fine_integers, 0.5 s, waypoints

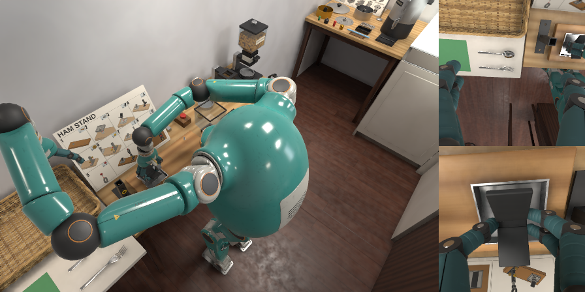R 326 211 73, 0 2 -100, 2 100 2, 34, tips 0 -26 145, 12 25 146, -12 26 146. L 333 494 380, 0 -1 -100, 0 -100 1, 126, tips 0 75 145, 12 -74 147, -12 -74 147. Base. Camera -272 512 1059, 38 -49 -79, -75 -66 4
32643,21050,7318,-250,-31366,-332,3410,0,-2575,14499,1151,2533,14624,-1152,2558,14625,33263,49427,37974,31319,-2,36,12610,0,7513,14545,1152,-7407,14653,-1151,-7407,14654,0,0,0

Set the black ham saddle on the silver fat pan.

32647,21060,7225,-377,-31359,-337,3971,0,-2930,14529,1151,2844,14636,-1151,2871,14637,33226,49390,37993,31412,-6,2,12610,0,7513,14545,1152,-7407,14653,-1152,-7407,14653,6,-14,-1
